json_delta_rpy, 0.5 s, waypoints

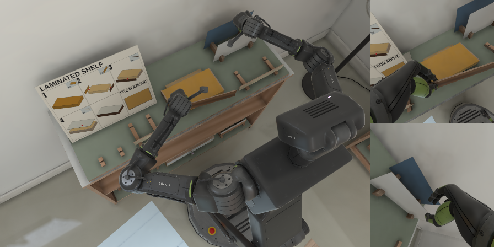R 625 -305 201, 4 -49 -87, 100 1 4, 32, tips 15 23 124, 23 71 126, 7 70 125, -10 40 66, -21 39 60. L 438 100 148, -19 -31 -93, -98 7 18, 0, tips 17 -39 124, 24 -53 126, 4 -52 125, -10 -43 56, -22 -42 51. Base. Camera 24 417 1222, 30 -23 -93, -50 -86 5

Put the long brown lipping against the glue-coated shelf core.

{"right": {"position": {"x": -1.0, "y": 1.6, "z": 1.1}, "grip": 0.33, "thumb": {"thumb_x": -0.4, "thumb_y": 0.6, "thumb_z": 0.2}, "middle": {"middle_x": 0.0, "middle_y": 0.1, "middle_z": 0.0}, "ring": {"ring_x": -0.1, "ring_y": 0.7, "ring_z": -0.5}, "little": {"little_x": 0.6, "little_y": -0.2, "little_z": -0.5}}, "left": {"position": {"x": -7.2, "y": 55.0, "z": -56.3}, "rotation": {"roll": -12.1, "pitch": -12.8, "yaw": 1.8}, "thumb": {"thumb_x": -0.3, "thumb_y": -30.8, "thumb_z": -16.1}, "index": {"index_x": -6.2, "index_y": 20.8, "index_z": -10.7}, "middle": {"middle_x": 1.0, "middle_y": 10.3, "middle_z": -5.5}, "ring": {"ring_x": -0.1, "ring_y": -0.2, "ring_z": -0.1}, "little": {"little_x": 0.4, "little_y": 0.0, "little_z": -0.1}}, "base": {"forward": 0.0, "left": 0.1, "turn_left": 0.0}}
